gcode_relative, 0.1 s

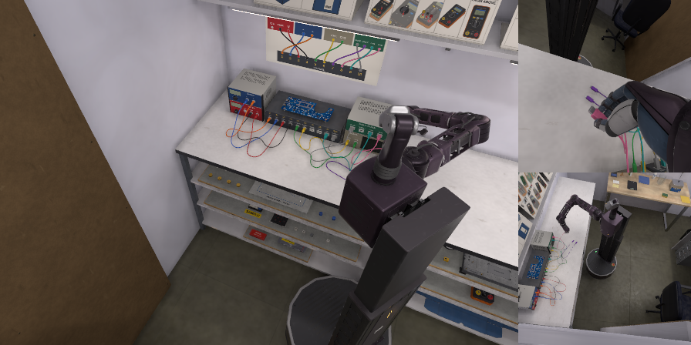R 285 -427 974, -4 -26 -96, -5 96 -26, 10, tips 13 28 104, 18 51 105, 3 51 106, -10 46 102, -23 47 92. Base. Camera -326 613 2125, 56 -33 -76, -54 -84 -3

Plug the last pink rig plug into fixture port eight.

G91 G1 X0.3 Y0.2 Z0.0 A0.0 B0.0 C0.0 S0.0
M100 (base) 16.7 10.9 0.0
